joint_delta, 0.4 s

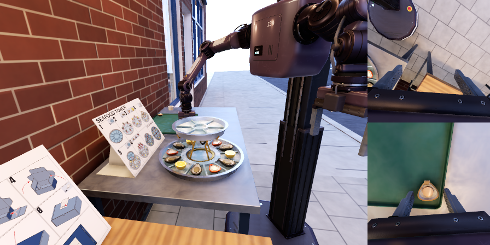R joints 74 69 -122 90 -43 -5 35, 367 -423 29, 0 1 -100, -96 26 1, 62. L joints 25 134 -55 143 -47 9 117, 213 412 278, 0 0 -100, 0 100 0, 110. Torso joints 847. Base. Camera 663 727 482, -22 -92 -33, -97 25 -5

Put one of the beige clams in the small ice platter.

R501500500501499500500475 B500500500
